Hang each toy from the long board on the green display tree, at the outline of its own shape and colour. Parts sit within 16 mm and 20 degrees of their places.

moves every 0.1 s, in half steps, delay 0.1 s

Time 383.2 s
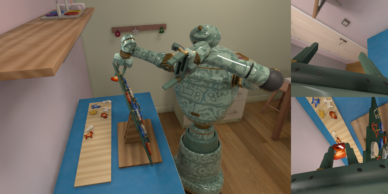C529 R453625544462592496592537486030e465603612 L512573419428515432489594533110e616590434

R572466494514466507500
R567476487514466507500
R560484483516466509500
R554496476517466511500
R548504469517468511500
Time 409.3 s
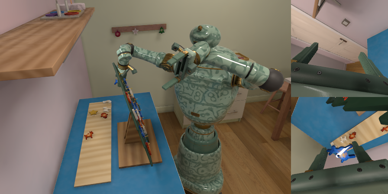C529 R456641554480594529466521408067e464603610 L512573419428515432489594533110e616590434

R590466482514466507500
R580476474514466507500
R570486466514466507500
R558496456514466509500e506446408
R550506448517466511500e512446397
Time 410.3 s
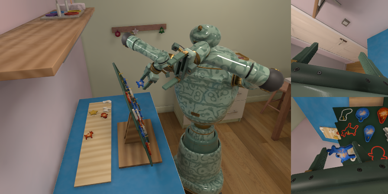C529 R489638533443577529516545412067e470577566 L512573419428515432489594533110e616590434

R523550419518468515500
R523554417516468515500
R522560415516468515500
R522564415516468515500
R524568415514468517500
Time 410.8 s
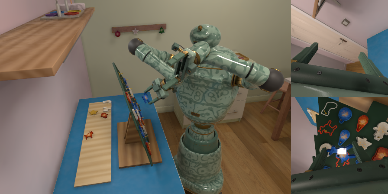C529 R494651511425563522531562428067e483580534 L512573419428515432489594533110e616590434

R522570415514470517500
R523570417514470517500
R519570420514468517500
R516568423513468520500
R511564430513468522500e565566453
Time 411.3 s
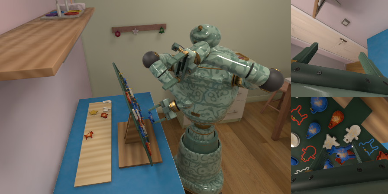C529 R499669488412547507537577447067e503593511 L512574419428515432489594533110e616590434

R509558439513470520500e553568464
R501548451512472518500e542552476
R498536464512476516500e533538484
R500520480507486511500e519522492
hold
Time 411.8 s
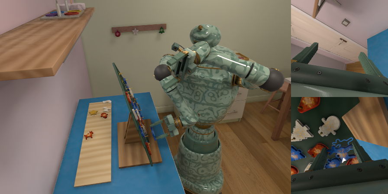C529 R500683473405530488532588466067e517607503 L512573419428515432489594533110e616589434

hold
hold
hold
hold
R487504499
R473510498
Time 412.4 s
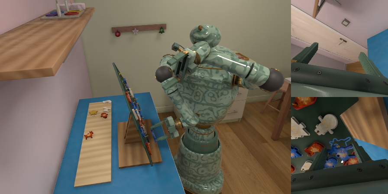C529 R500684472405529486532589467067e517608502 L512573419428515433489594533110e616590434

R471510498
R475506499
R479504498
R479506498
R482506500
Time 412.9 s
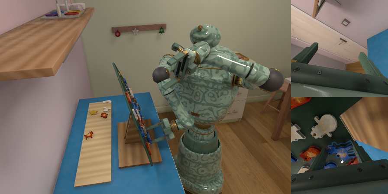C529 R493686471405529487532589467067e513610503 L512574419428515433489594533110e616590434

R489504498
R496500499
hold
hold
hold
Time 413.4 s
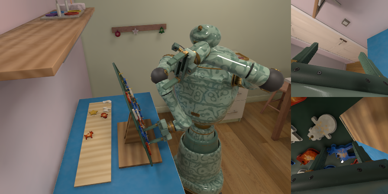C529 R490687471405529487532589467067e511611503 L512574419428515433489594533110e616590434

hold
hold
R502498502
hold
R500498502
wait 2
R500500502500500500510
R500498502500500500507
R500498500
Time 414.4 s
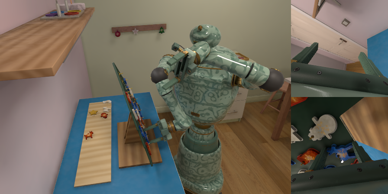C529 R491687471405529487532589467071e511610503 L512574419428515433489594533110e616590434

hold
R504500501
R519494504
R536486506502500498500
R552470515505496487500
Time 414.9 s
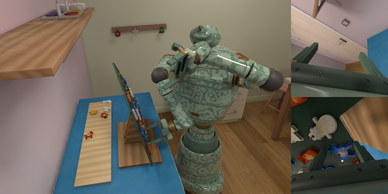C529 R492686471405529487532589467074e513610503 L512574419428515433489594533110e616590434

R561454527511494475503
R545440537513494468500
R524432544513494468500
R512424553513492466500
R507418560513492466500e415430578
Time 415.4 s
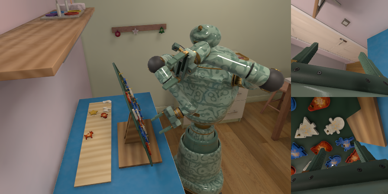C529 R504674479415550485552582477077e506594510 L512573419428515433489594533110e616590434

R504416563512492469500
R501416567510492471500
R499420570510492473500
R496422573510490473500
R492424575510490473500
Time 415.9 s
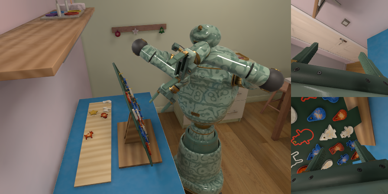C529 R505652496434573485575566491077e485577534 L512574419428515433489594533110e617590434

R487428581510492473500
R482432584510490473500
R475436583510488473500
R463442584510488473500
R451452583512488473500
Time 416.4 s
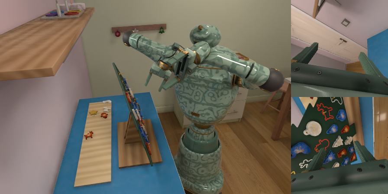C529 R501633517456589486589545504077e470575570 L512574419428515433489594533110e617590434

R436466574512486473500e477568626
R422478562513484475500e482578604
R408496549514484479500
R401510536514484480500
R399522526513484485500
